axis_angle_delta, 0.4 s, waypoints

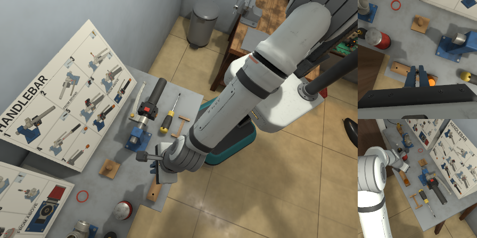R 636 101 95, 31 -15 -94, -46 -89 -1, 8. Camera 685 174 745, -30 -26 -92, -85 52 13

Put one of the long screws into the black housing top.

position: -4.2 -14.4 7.0; rotation: -0.05 0.00 -1.00 16.4; gripper: 0.0
